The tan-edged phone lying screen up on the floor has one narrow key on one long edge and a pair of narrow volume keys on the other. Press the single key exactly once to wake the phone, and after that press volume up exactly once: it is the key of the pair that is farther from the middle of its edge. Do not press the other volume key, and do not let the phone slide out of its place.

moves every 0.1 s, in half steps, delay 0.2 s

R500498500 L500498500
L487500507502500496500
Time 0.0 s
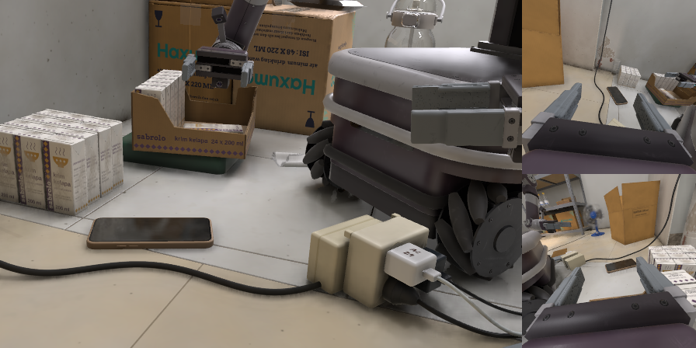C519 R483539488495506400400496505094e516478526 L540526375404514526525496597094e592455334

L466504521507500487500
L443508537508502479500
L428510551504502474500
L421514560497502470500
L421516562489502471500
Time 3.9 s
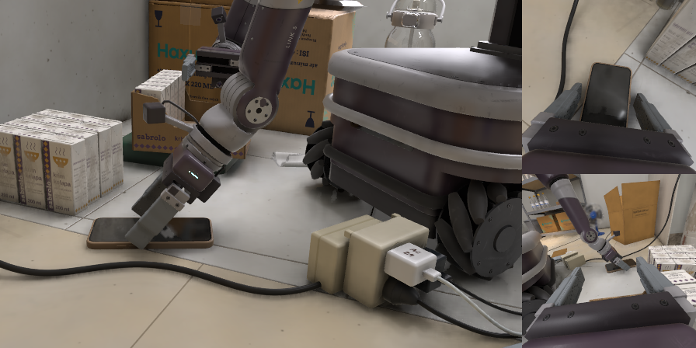C519 R483539489495506400400496505094e516478526 L462581418437576486484505599094e528474423

L500498500500500500482
hold
hold
hold
L500498500500500500513
hold
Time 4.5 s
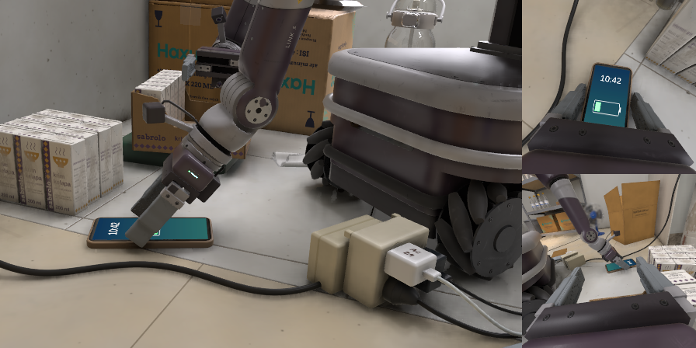C519 R483539488495506400400496505094e516478526 L462581418437577486484505599081e528474423

hold
hold
L496498498502500502500
L488496497504500502500
L477496494506500501500
L500498500500500500500
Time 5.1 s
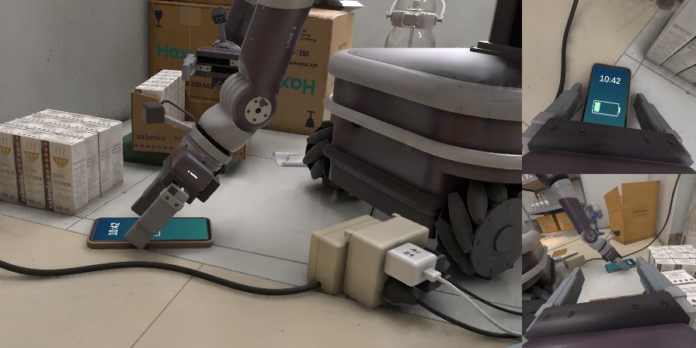C519 R483539489495506400400496505094e516478526 L462581418437576487484504599094e528474423

hold
hold
hold
hold
hold
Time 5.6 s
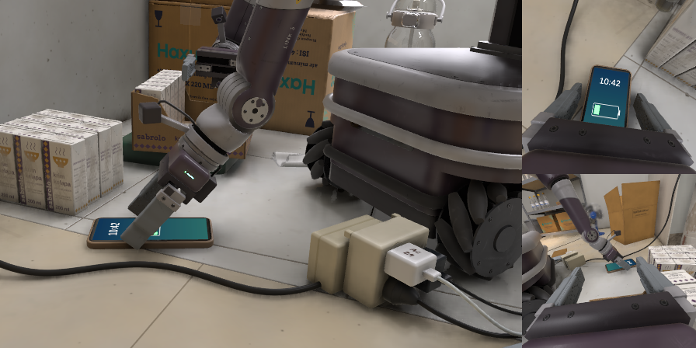C519 R483539489495506400400496505094e516478526 L461581418437576487484504599094e528475422

R500496500 L500496500
Re500500500 Le496496500
Re500500500 Le492496501
Re502502500 Le490496501
Re502502498 Le490496501
Re502504500 Le492498501
R502498500e500504500 L500498500e494500501
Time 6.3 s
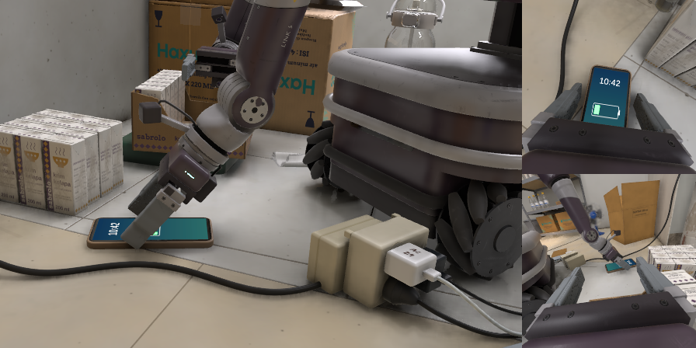C519 R483539488495507400400496505094e516478526 L461581418437576487485504599094e526474422

Re500504500
hold
hold
hold
hold
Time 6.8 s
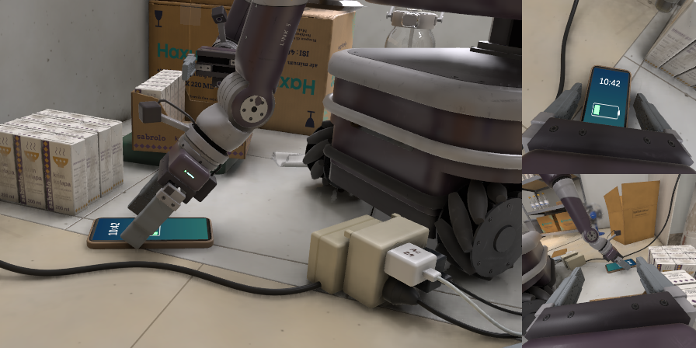C519 R483539488495506400400496505094e517478526 L461581418437576487484504599094e525473423

L485500495504500502500
L471500493506500501500
L471500493506500501500
R500498500 L480498496506500501500
hold
L498498498
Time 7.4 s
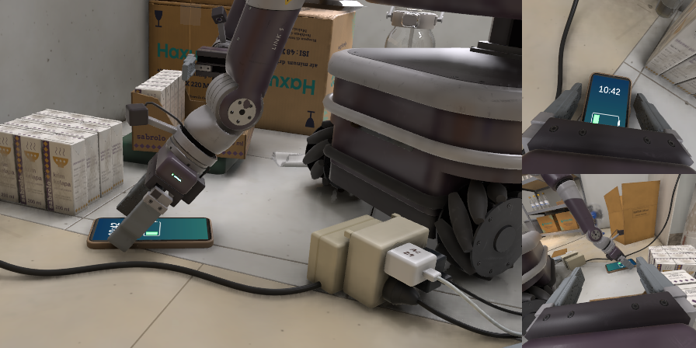C519 R483539488495506400400496505094e517478526 L456581417436577490484501599094e526476420

hold
hold
L500498500500500500482
hold
hold
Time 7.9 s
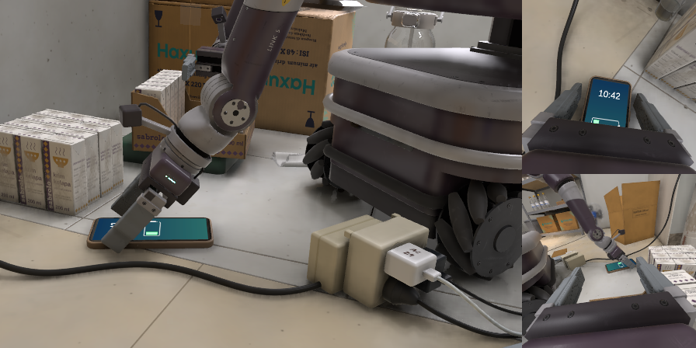C519 R483539489495506400400496505094e517478526 L455581416436576491484499599089e526476419

hold
L500498500500500500513
hold
hold
hold
hold
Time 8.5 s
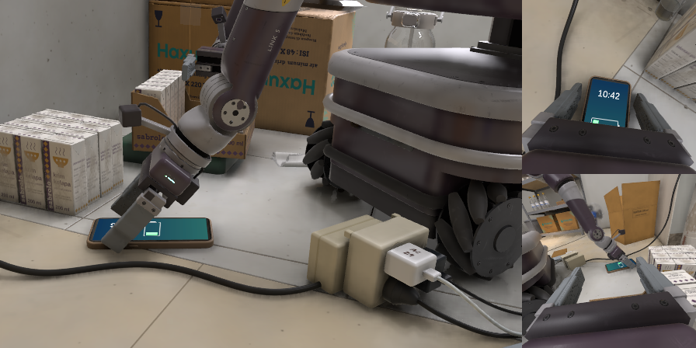C519 R483539489495506400400496505094e517478526 L455581416436577491484499599094e526476420

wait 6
Le520512498
Le530518497
Le538524496
Le548530495
L502498500e560538494
Le568544494
Le578552495
Le586558494
Le594564493
L504492502e598558493
L510472501
L520446502
L531422505
L541414506
L547408508
L549420507
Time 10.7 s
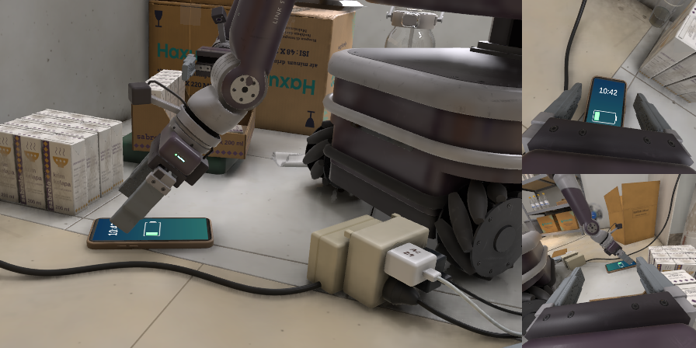C519 R483539489495506400400496505094e517478526 L459572417436576491484499599094e524464420

L541436506
L528458503
L516480500
L506494499
hold
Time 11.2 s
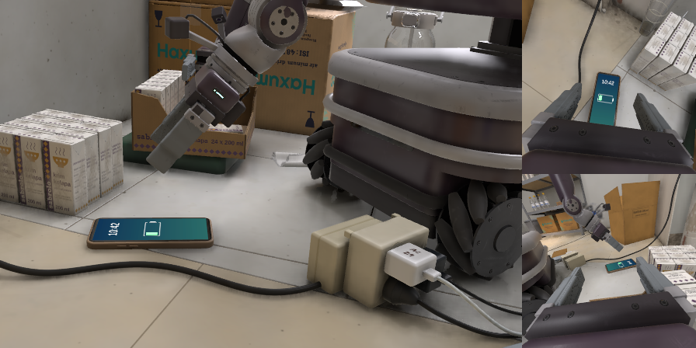C519 R483539489495506400400496505094e517478526 L470553419437577489484501599094e526443423

hold
hold
hold
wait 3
L500496500
hold
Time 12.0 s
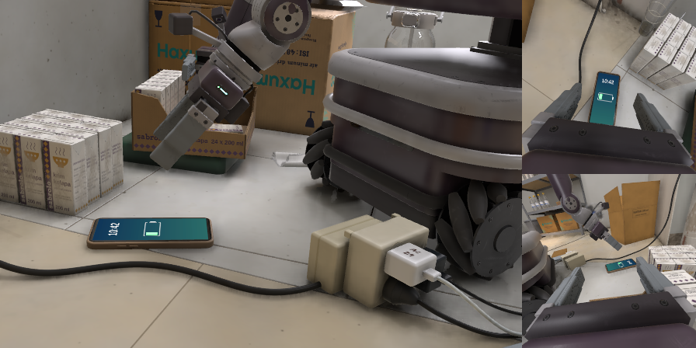C519 R483539488495506400400496505094e517478526 L470553419437577490484500599094e529443422

L500496500
L500498500
hold
hold
hold
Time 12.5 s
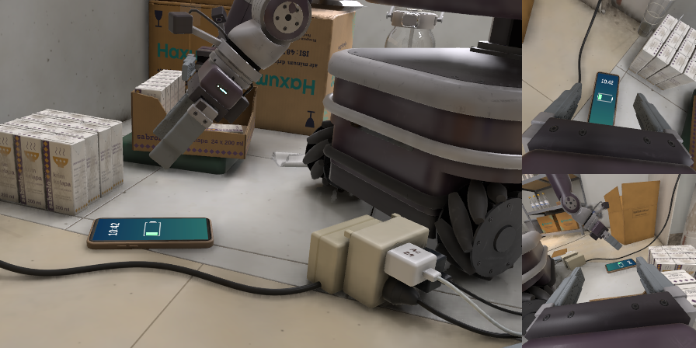C519 R483539489495506400400496505094e517478526 L470552419436577491484499599094e531443422

hold
hold
hold
hold
hold
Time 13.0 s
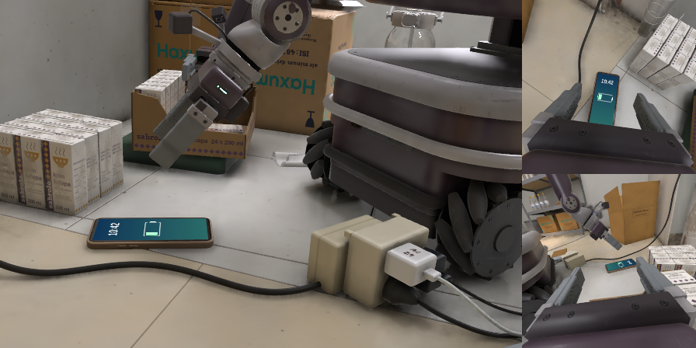C519 R483539489495506400400496505094e517478526 L470552419436577491484499599094e531443422

hold
hold
hold
hold
hold
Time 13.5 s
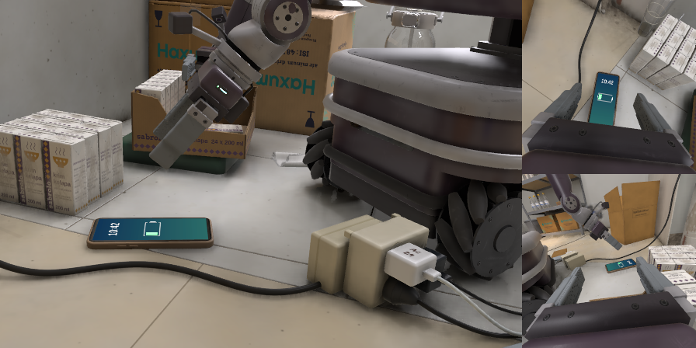C519 R483539489495506400400496505094e517478526 L470552419436577491484499599094e531443422

done
